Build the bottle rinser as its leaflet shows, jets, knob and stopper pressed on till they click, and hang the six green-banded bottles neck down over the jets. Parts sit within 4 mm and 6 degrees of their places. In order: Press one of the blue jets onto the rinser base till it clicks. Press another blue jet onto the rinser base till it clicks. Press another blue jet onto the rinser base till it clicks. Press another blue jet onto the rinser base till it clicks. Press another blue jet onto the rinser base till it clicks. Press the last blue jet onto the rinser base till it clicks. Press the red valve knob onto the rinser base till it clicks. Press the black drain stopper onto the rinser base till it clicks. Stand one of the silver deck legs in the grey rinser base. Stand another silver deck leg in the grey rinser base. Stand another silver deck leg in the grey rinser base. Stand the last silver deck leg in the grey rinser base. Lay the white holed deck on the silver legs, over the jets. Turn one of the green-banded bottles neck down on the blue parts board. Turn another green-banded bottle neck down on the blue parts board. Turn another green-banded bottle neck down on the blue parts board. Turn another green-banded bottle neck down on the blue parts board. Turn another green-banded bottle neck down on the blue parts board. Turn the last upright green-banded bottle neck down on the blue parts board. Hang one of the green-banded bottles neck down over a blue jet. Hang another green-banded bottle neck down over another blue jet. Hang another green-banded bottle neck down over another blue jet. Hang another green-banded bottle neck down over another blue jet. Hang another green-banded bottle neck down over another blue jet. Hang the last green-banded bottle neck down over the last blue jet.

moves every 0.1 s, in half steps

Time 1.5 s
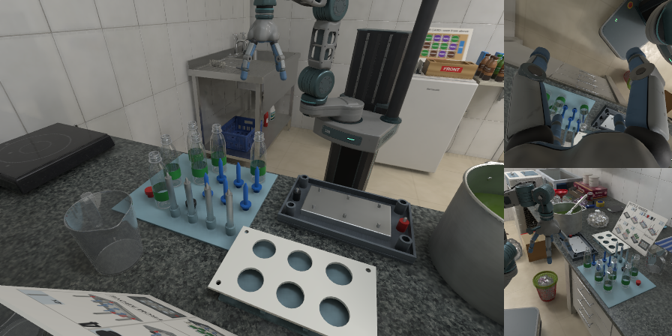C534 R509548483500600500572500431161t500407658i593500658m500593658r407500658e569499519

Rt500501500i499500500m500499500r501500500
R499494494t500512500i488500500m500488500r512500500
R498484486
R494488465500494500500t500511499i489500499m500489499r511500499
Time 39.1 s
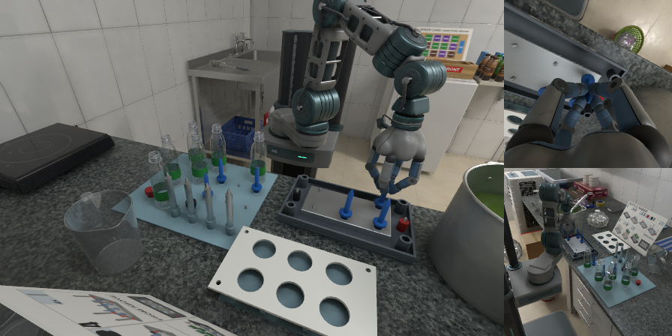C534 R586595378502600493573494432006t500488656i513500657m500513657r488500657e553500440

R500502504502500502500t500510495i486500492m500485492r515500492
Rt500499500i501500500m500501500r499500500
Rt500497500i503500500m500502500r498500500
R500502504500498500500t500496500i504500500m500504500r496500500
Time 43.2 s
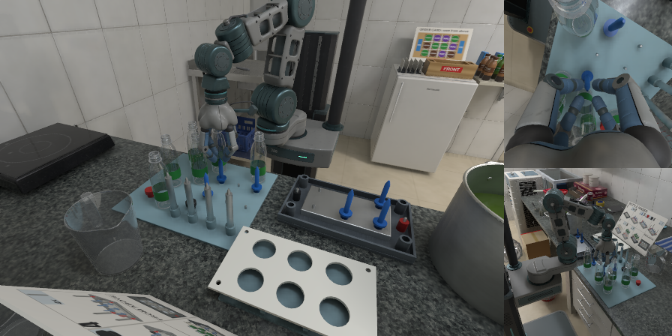C534 R476593413500600500433500426028t500477657i523500657m500524657r477500657e526500456

R498538500
R500534500
R500522500t500505500i496500500m500495500r504500500
R500512500
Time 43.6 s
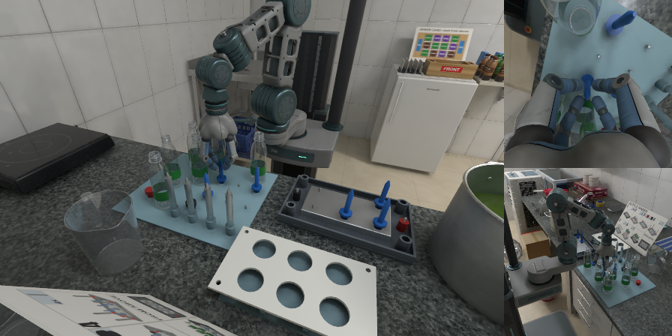C534 R476600413500600500433500426027t500478657i523500657m500523657r477500657e523500454

Rt500505500m500495500r504500500
Rt500505500i496500500m500495500r504500500
Rt500505500i496500500m500495500r504500500
Rt500505500i496500500m500495500r504500500
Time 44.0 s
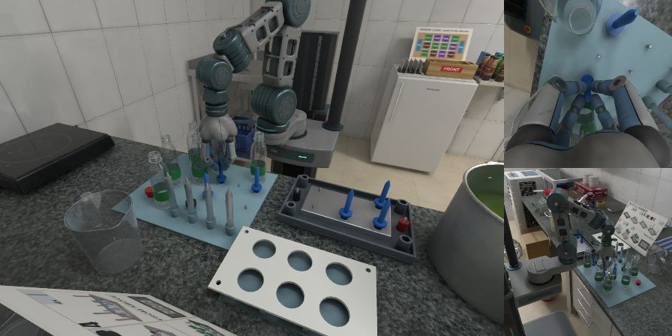C534 R476601413500600500433500426013t500484658i518500657m500517657r483500657e523500453

Rt500505500i496500500m500495500r505500500
Rt500501500i496500500m500499500r505500500
Ri496500500m500500499r499500500
Rt500502499i500500499m500497499r501500499
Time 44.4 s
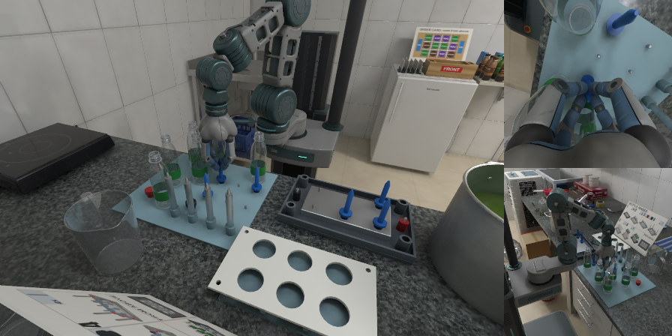C534 R476601413500600500433500426011t500486658i514500658m500516658r484500658e523500454

Rt500512494i488500493m500484492r515500492
Rt500520489i476500484m500472483r528500483
R500498500i476500485m500472483
R500486500
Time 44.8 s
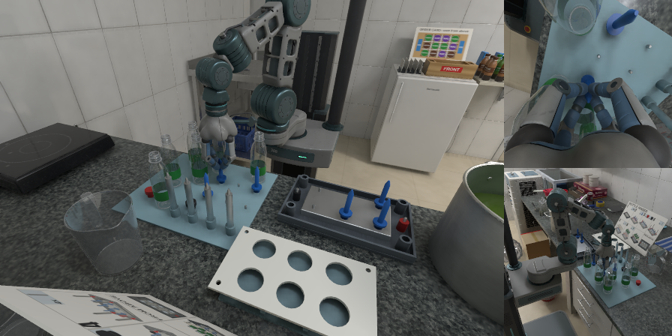C534 R476600413500600500433500426007t500488657i512500656m500514658r487500657e523500454

R502470500
R509452495
R523438489500498500500
R543426477500492500500t500520488i474500483m500470480r528500481
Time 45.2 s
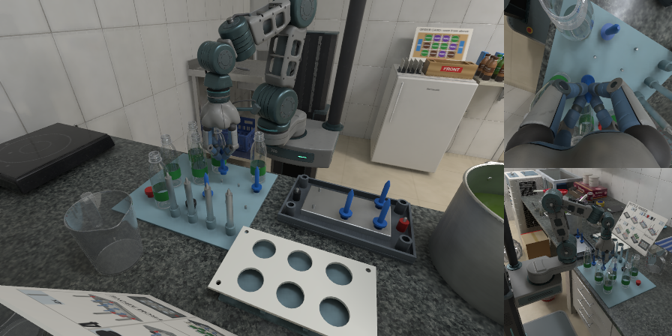C534 R479589411500600499433499425007t500488657i512500656m500514658r487500657e528501457

R564420466502488500500t500522486i471500480m500467477r531500478
R579418456502484500500t500524484i468500477m500464474r534500475
R589424451500482498500
R600446445500478498500
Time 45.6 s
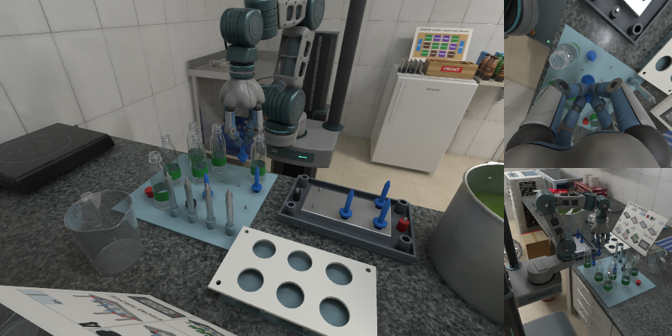C534 R496573402499600499443499418006t500489657i512500656m500513657r487500657e536502461

R608472440502476498500
R613504438502476500500
R611526440500478500500
R610538442500480498500
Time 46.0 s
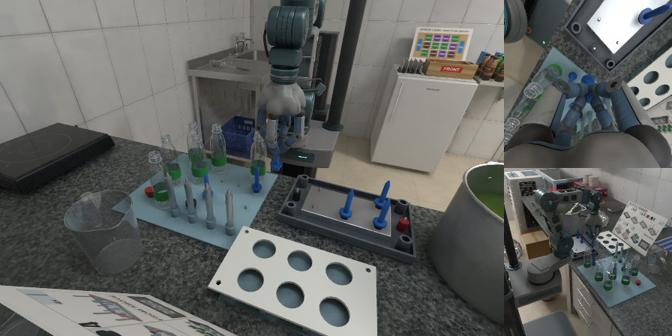C534 R519575389499600501457500410006t500489657i512500656m500513657r487500657e538501459

R608540442500480498500
R598540446498484498500
R585538455498488498500
R561542468498492498500
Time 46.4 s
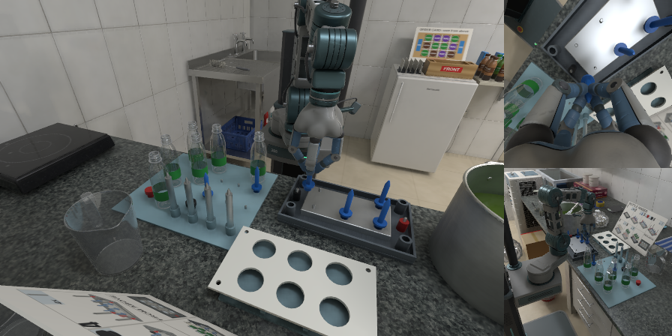C534 R538583379499600501467501406006t500489657i512500656m500513657r487500657e541499449

R538544479
R519538490
R506528497
R500516500
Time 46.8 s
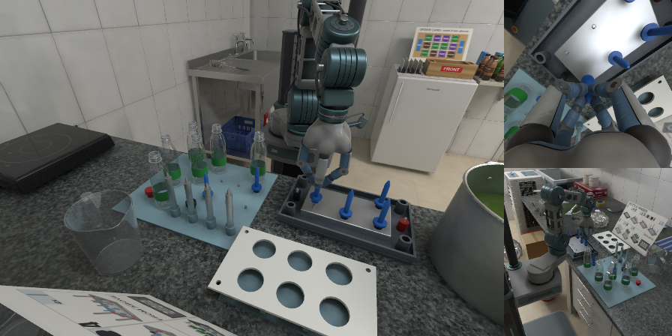C534 R542590377500600500468500405006t500489657i512500656m500513657r487500657e542499444

R498508500t500519489i475500484m499471480r527500482
Rt500517490i478500486m499473483r525500484
Rm499473483
Rm499473483
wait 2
R500502500498500502500
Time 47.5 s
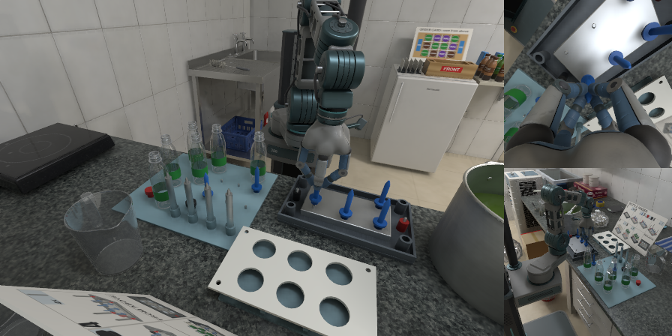C534 R541590377500600500467500405006t500488657i512500656m500514658r487500657e542499444

R500504502495500505500
R502506502495500505500
R500510502
R500512500498500502500
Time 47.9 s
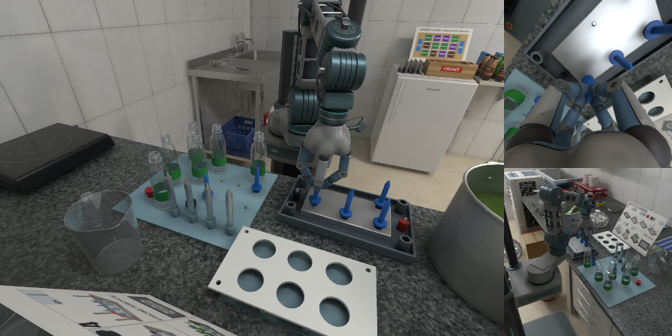C534 R542592377497600497467496406006t500488657i512500656m500514658r487500657e543499446

R500512500
R500510500
R500512500
R500512500
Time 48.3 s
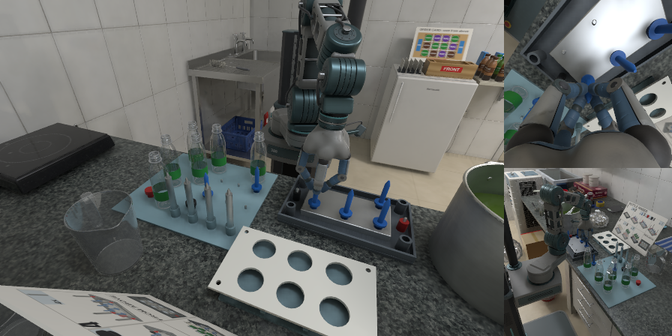C534 R542594377497600497468496406006t500488657i512500656m500514658r487500657e543499445

R500512502
R500514502i476500485m499471481r527500483
R500518500t500520488i473500482m499468478r530500480
R500522500t500522486i470500479m499465475r533500477
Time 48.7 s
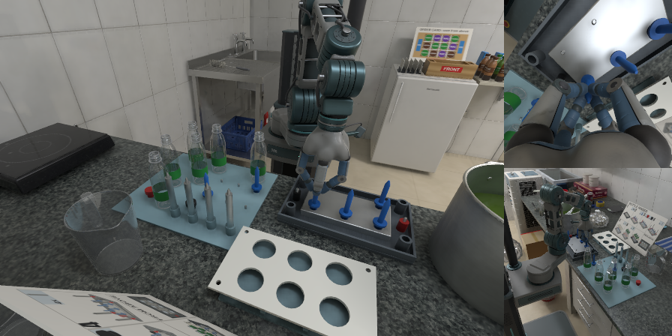C534 R542595377497600496467495406006t500489657i512500656m500513657r487500657e543499444

R500500498500500500500t500524484i468500476m500464474r534500475
R500500500502500500500
hold
hold
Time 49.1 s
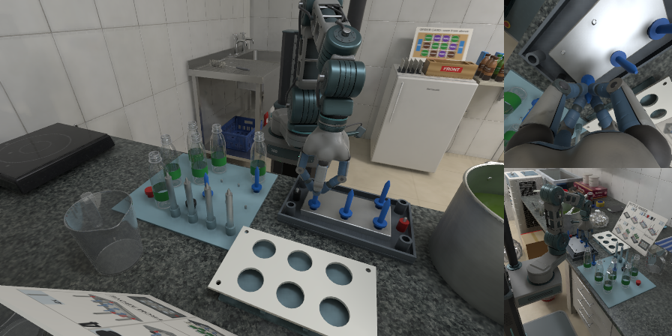C534 R542595377497600496467496406006t500489657i512500656m500513657r487500657e543499444

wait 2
Rt500520487i472500481m500469479r530500480
Rt500509495i488500493m500486493r513500493
Rt500499500i501500500m500501500r499500500
R500502502t500497500i503500500m500503500r497500500
Rt500496500i504500500m500505500r496500500
Rt500493499i507500500m500506499r494500499
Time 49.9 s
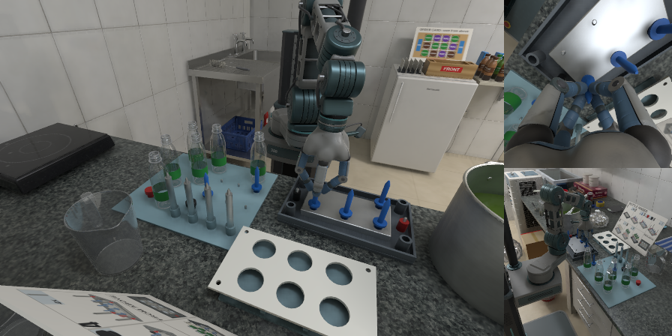C534 R542595377497600497467496406014t500485657i516500656m500518658r483500657e543499444

Rt500493500i508500501m500505499r494500500
Rt500496500i504500501m500503500r497500500
R498498500i501500501m500501500
R498486500m500499500
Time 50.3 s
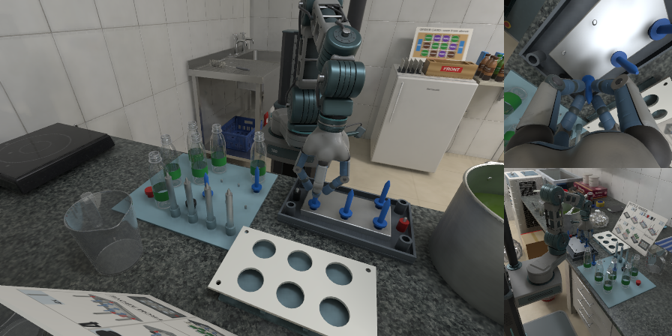C534 R542595377497600497468496406023t500479657i521500657m500521657r479500657e543499445

R498472500t500497500i502500500m500502500r497500500
R490452501
R474440505
R437452512502506498500
